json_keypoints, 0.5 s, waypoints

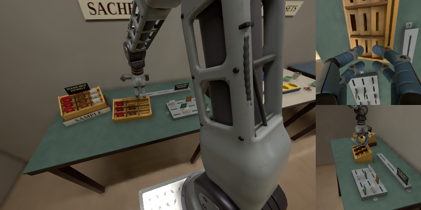R 811 130 144, 3 0 -100, 99 -11 3, 15, tips 18 -16 147, 18 16 147, -18 16 146, -18 -16 147. Camera 306 168 527, 71 -20 -68, -27 -96 0
{"arm": {"points": [806.7, 130.2, 263.5, 792.9, 131.8, 143.0, 828.1, 127.8, 144.1], "thumb": [18.4, -15.9, 146.6], "index": [18.4, 15.5, 147.0], "middle": [-18.4, 15.6, 146.2], "ring": [-18.4, -15.8, 146.5]}}

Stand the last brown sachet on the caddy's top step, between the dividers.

{"arm": {"points": [808.5, -64.9, 264.4, 792.1, -64.7, 144.2, 827.7, -66.2, 144.6], "thumb": [18.4, -15.7, 146.6], "index": [18.4, 15.7, 147.0], "middle": [-18.4, 15.4, 146.2], "ring": [-18.4, -15.9, 146.5]}}
